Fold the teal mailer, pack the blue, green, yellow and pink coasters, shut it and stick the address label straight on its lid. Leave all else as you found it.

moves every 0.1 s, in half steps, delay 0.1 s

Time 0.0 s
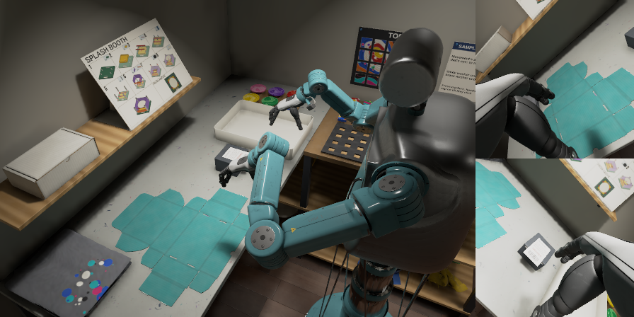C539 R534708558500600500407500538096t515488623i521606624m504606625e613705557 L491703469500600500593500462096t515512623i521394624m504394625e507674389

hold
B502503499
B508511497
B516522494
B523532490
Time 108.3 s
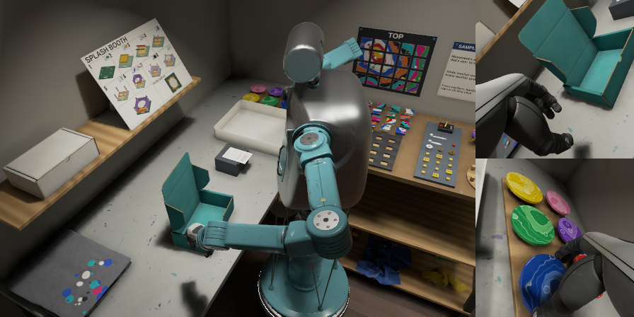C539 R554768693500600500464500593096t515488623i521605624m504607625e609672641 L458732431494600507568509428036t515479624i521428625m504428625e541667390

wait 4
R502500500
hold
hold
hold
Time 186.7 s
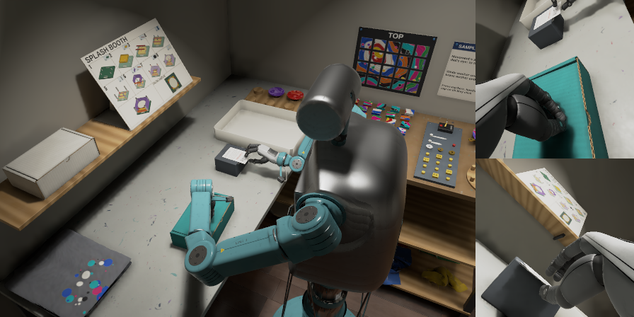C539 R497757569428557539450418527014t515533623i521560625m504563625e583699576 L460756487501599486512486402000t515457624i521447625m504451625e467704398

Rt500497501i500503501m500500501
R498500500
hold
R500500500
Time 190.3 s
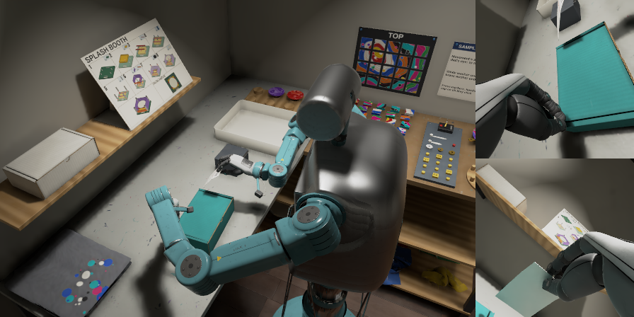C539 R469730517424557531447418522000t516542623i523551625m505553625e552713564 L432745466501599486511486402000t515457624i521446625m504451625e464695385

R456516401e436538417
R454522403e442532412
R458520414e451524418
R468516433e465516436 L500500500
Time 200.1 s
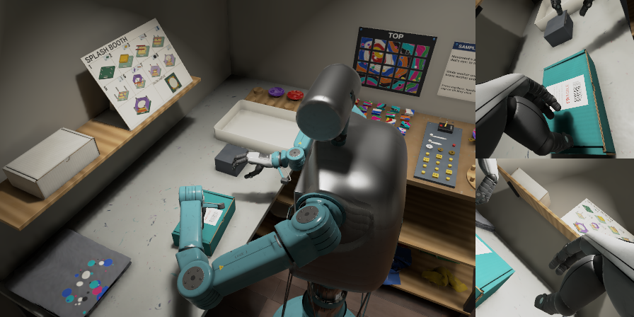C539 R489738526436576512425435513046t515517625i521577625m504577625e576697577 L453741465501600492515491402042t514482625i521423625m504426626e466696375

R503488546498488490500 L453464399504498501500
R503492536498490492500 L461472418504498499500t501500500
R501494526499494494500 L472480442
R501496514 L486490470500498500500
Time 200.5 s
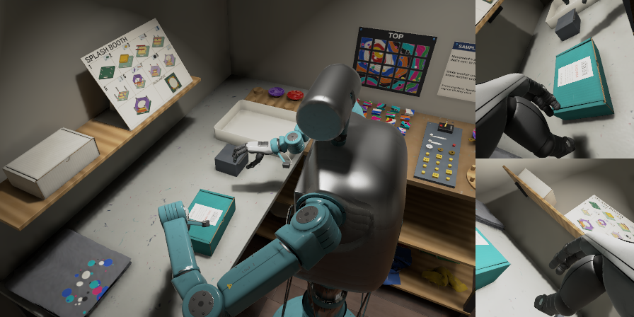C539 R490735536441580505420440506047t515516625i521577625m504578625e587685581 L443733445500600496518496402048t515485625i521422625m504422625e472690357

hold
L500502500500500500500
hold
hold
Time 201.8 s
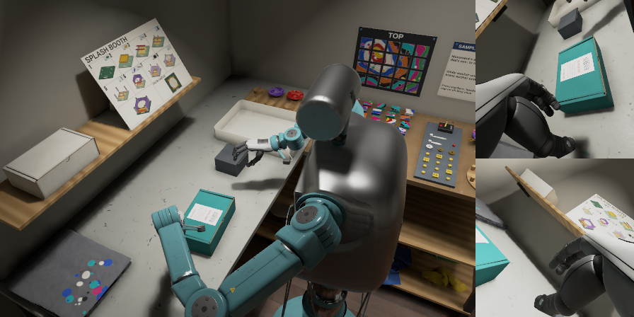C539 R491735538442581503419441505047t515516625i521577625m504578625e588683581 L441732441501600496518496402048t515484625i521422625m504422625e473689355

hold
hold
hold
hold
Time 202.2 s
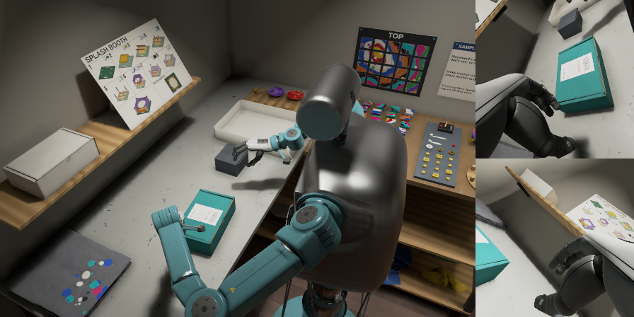C539 R491735538442581503419441505047t515516625i521577625m504578625e588683581 L441732441501600496518496402048t515484625i521422625m504422625e473689355

done
